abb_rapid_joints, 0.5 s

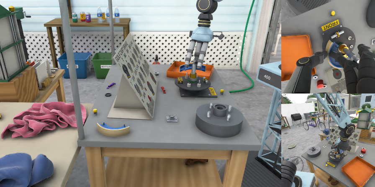R joints 69 9 23 133 14 39 -97, 397 -291 134, 16 13 -98, 76 62 21, 1, tips 0 -13 176, 30 100 175, 0 12 178, -30 98 176. Torso joints 449. Base. Camera 1135 708 555, -35 -83 -44, -92 39 -1
MoveAbsJ [69.5,9.1,22.7,132.6,13.6,39.1,-96.9], vmax, fine, tool0;
g_MoveTo 1.1;
Set_thumb [0.0,-12.9,175.9];
Set_index [30.3,99.9,174.7];
Set_middle [0.0,11.5,178.2];
Set_ring [-30.3,97.6,175.6];
Set_torso [449.1];
Set_base [0.0,0.0,0.0];

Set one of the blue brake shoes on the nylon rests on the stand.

MoveAbsJ [70.6,10.4,23.1,134.0,16.1,35.7,-101.4], vmax, fine, tool0;
g_MoveTo 0.0;
Set_thumb [0.0,6.0,166.9];
Set_index [30.3,99.8,174.8];
Set_middle [0.0,-16.2,163.0];
Set_ring [-30.3,97.2,175.8];
Set_base [0.1,0.0,0.0];
